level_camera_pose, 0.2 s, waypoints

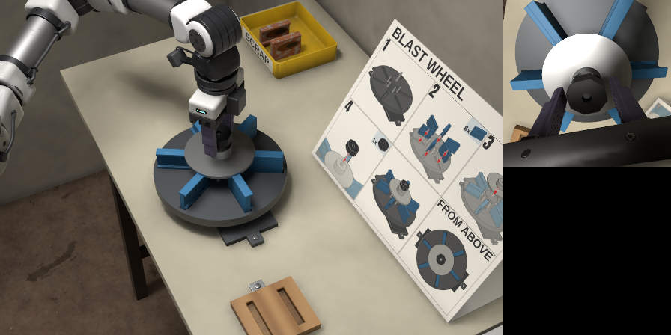R -58 906 913, 0 100 0, 41 0 91, 55. Base. Camera 1036, 0 73 68, 100 0 0
R486727478500600500541500591055 B500500500

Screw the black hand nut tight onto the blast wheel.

R486726478500600501532499595055
